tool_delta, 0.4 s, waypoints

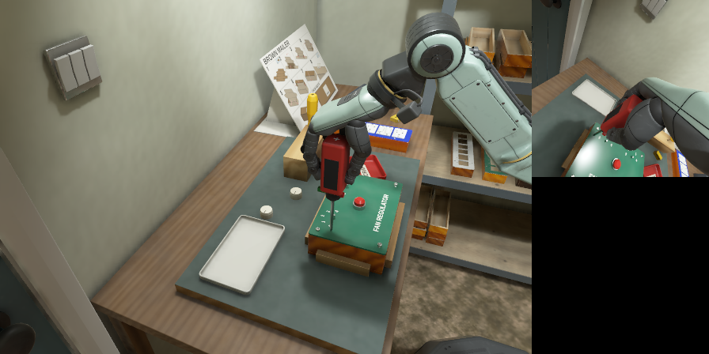R 103 399 544, 0 100 0, -91 0 40, 35, tips 24 27 149, 30 81 150, 9 80 149, -14 52 67. Base. Camera 649, -3 60 80, 100 6 0

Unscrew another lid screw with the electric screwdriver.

R494527500501499501485t503557473i497471489m498473487r500500500 B500500500
